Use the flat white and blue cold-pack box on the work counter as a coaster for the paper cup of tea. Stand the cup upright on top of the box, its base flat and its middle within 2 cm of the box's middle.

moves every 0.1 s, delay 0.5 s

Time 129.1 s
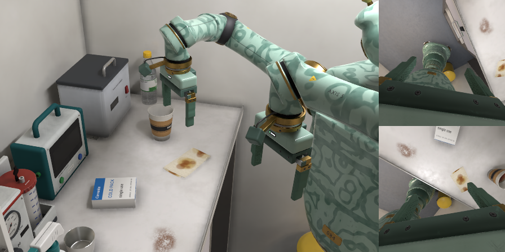C532 R496648495499600501447499585110e529611556 L546637414500600500447500585110e593581359

hold
R500501503
R498502509
R496506520e505522510
R493510531e508530513
R490513541 L501499501
R489514547500500500500
R489515548
R488515548500500500500e519521513
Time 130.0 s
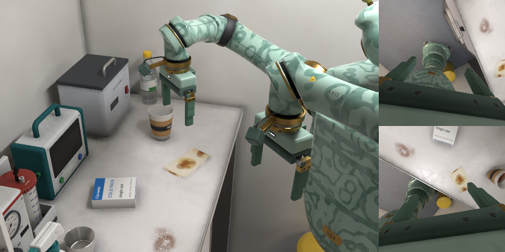C532 R495649498499600501447499585110e530612557 L546637413500600500447500585110e593581359

R487515548e519513512
R488516550e518508510
R487516550e515506508
R487515549e512503506
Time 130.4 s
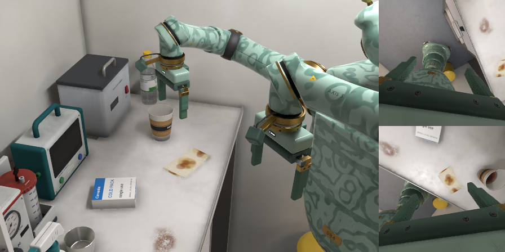C532 R491655516499600500448500585110e535626564 L546637414500600500447500585110e593581359

R488518548501500501500
R488521548
R489524540
R492526531e504511500
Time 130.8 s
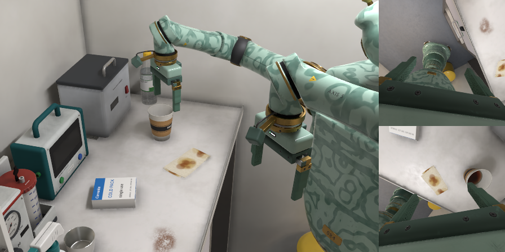C532 R486662538500600499448501585110e544633569 L546637414500600500447500585110e593581359

R495523520e503513499
R497517510e503507500
R499509503e502504500
R500503500e502503500
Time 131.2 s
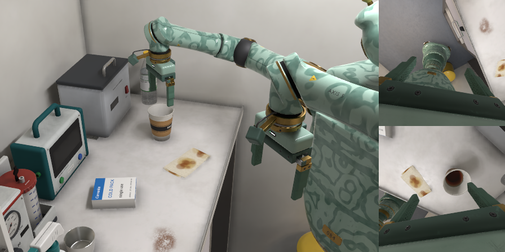C532 R481671558501600499448501586110e548636571 L546637414500600500447500585110e593581359

R499500499500501501500
hold
hold
R501502502
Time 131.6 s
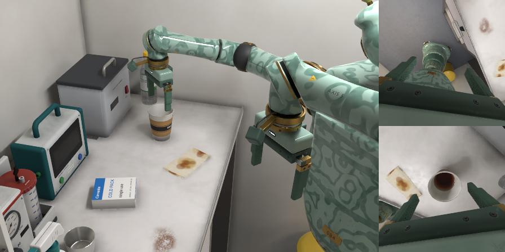C532 R479680566501600500448501585110e549639570 L546637414500600500447500585110e593581359

R502506504
R502514505
R502523504
R502527503
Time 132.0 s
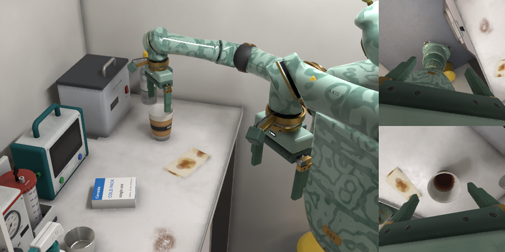C532 R479680565500600500449500586110e549640570 L546637414500600500447500585110e593581359

R501527502500499501500e503512499
R500522501
R500515500500500501500
R500508500
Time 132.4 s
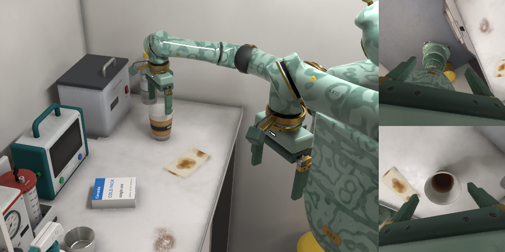C532 R480685567500600500449500586110e550641571 L546637414500600500447500585110e593581359

hold
hold
R501499500500500500471
hold
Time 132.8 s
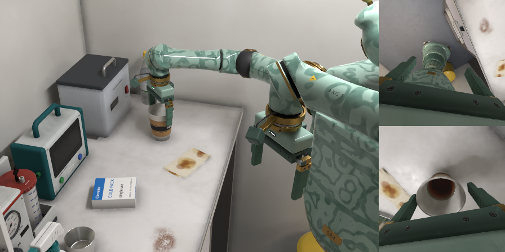C532 R480696567500600500448500585110e551645570 L546637414500600500447500585110e593580359

hold
hold
hold
hold
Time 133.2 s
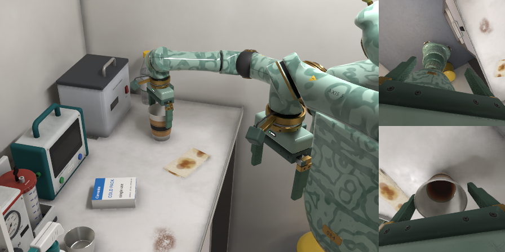C532 R480697567500600500448500586108e552645570 L546637414500600500447500585110e593580359

hold
R500496500
R500490499
R500481498
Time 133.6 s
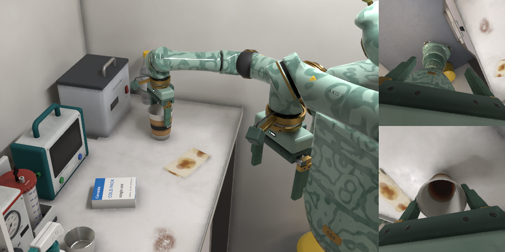C532 R480697567500600500448500586083e552645570 L546637414500600500447500585110e593580359

R499473495500500500497
R496466487500500500508
R493466477
R489476467500500499508e483486494
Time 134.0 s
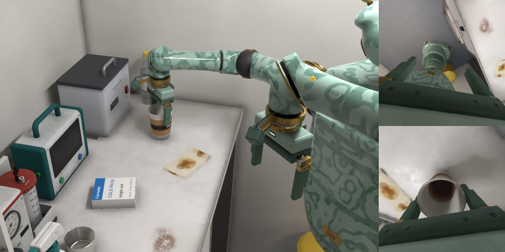C532 R480696568500600500448500586082e552645570 L546637414500600500447500585110e593581359

R486486460
R485493457500500500500
R485498456
R485499457
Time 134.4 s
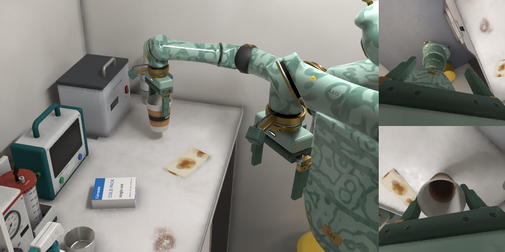C532 R479684564499600500448500586081e550641571 L546637414500600500447500585110e593580359

R485499455
R485499455
R484499456
R484499456
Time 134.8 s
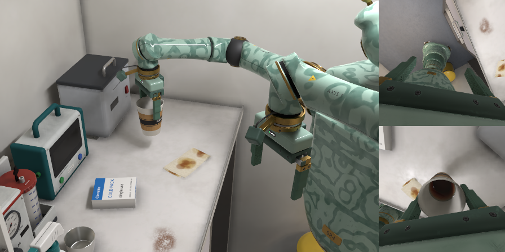C532 R472679547500600501448500586081e541634567 L546637414500600500447500585110e593580359

R485499456
R484499456500500501500
R484498456
R484499456
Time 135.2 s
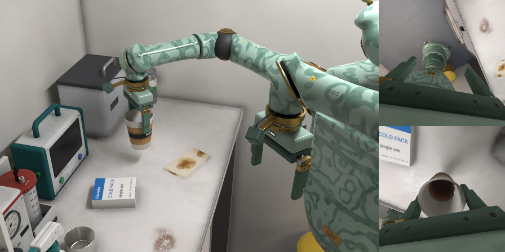C532 R465679527500600501448500586081e531625560 L546637414500600500447500585110e593580359

R485501458
R487504464
R490507472
R494508484
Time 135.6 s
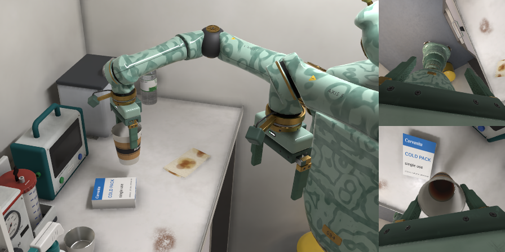C532 R458680508501600501448500586081e520618548 L546637414500600500447500585110e593580359

R497506493
R499503498
hold
hold
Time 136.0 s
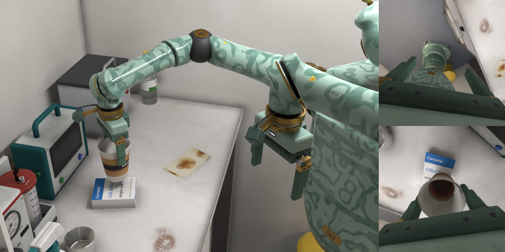C532 R452681491501600501448500586081e511615533 L546637414500600500447500585110e593580359

hold
hold
hold
R501498501
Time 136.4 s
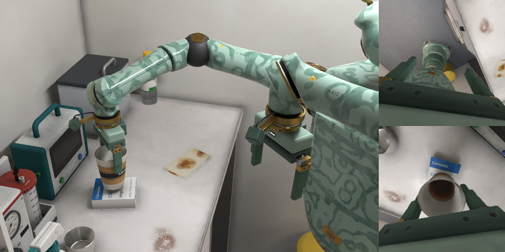C532 R451684488500600500448500586081e509616529 L546637414500600500447500585110e593580359

hold
hold
hold
R501501500
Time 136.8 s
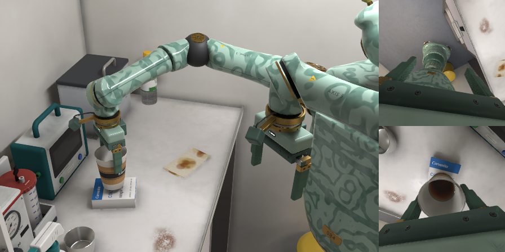C532 R451684488500600500448500586081e509616529 L546637414500600500447500585110e593581359

R501504500
R501507500
R501508500
R500506500
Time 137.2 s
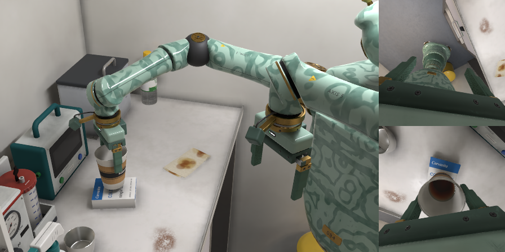C532 R451684488500600500448500586081e509616529 L546637414500600500447500585110e593581359

R500504500
R501502500
hold
hold
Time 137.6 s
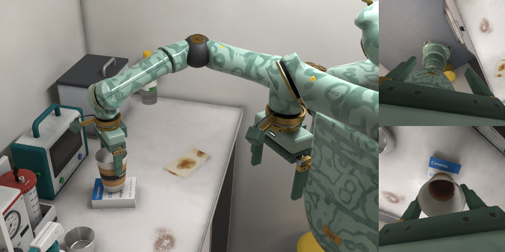C532 R451686488500600501448500586081e509617529 L546637414500600500447500585110e593581359

hold
R501502500500500500529
hold
hold
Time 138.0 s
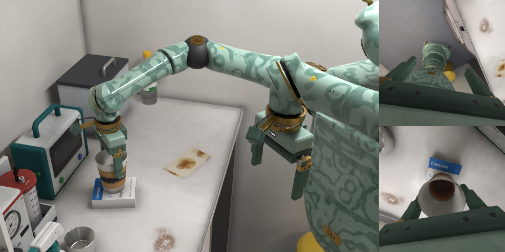C532 R451688488500600500448500586081e509618529 L546637414500600500447500585110e593580359

hold
R500495500
R500489500
R501478500e502488500 Le500500500
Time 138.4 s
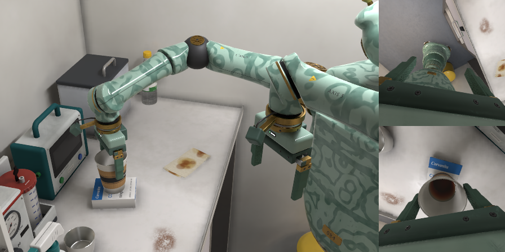C532 R451688488500600500448500586107e509618529 L546637414500600500447500585110e593581359

R501465500
R501457500
R501457500
R501465500e501493499
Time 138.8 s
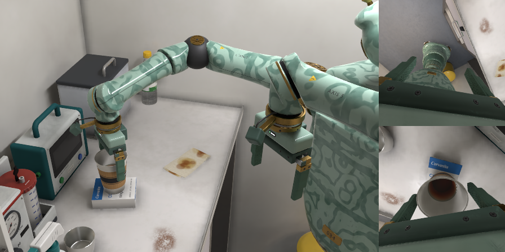C532 R451687488500600500448500586110e509618529 L546637414500600500447500585110e593581359

R500477500
R500488500
R501495500
R501498500
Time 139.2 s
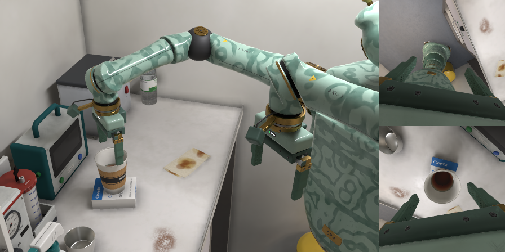C532 R451672488499600500448500586110e510612529 L546637414500600500447500585110e593581359

hold
hold
hold
hold
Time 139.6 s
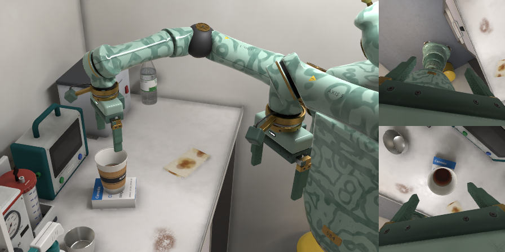C532 R451663488500600500448500586110e510610529 L546637414500600500447500585110e593581359

R500500500
hold
hold
hold
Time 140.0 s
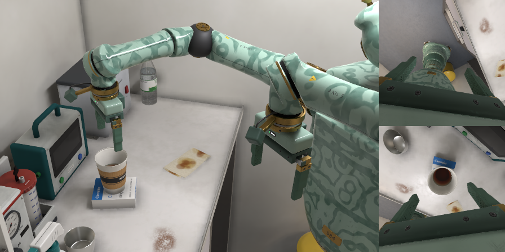C532 R451663488500600500448500586110e510609529 L546637414500600500447500585110e593581359

hold
hold
hold
hold
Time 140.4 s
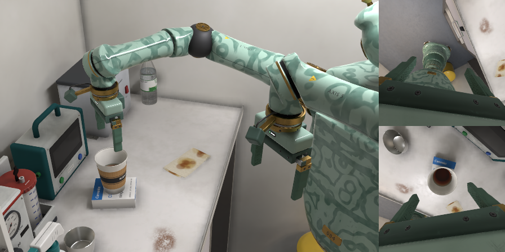C532 R451664488500600500448500586110e510609529 L546637414500600500447500585110e593581359

done
